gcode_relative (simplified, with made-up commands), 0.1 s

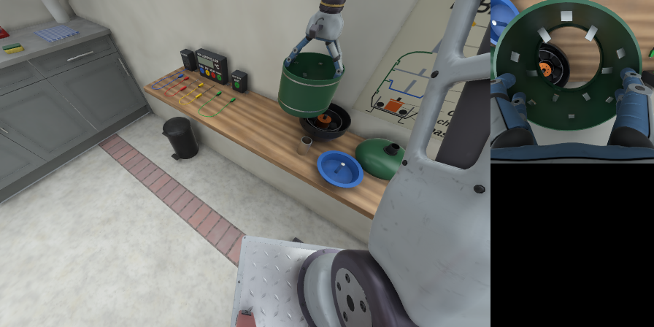R 853 57 276, 0 1 -100, 48 88 1, 126, tips 18 -88 134, 18 81 144, -18 81 144, -18 -88 140. Camera 248 199 559, 56 7 -82, 13 -99 0

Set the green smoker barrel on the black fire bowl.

G91 G1 X-3.6 Y-23.1 Z2.9
